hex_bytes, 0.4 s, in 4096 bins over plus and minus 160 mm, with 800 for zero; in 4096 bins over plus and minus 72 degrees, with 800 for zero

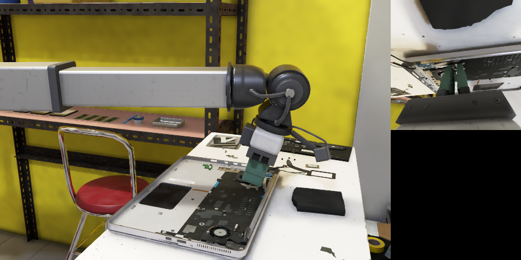R 116 296 689, -26 96 8, -29 0 -96, 9. Camera 324, 0 28 96, 100 -1 0

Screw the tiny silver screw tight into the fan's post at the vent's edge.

83C87C7F96837FF2B9E62
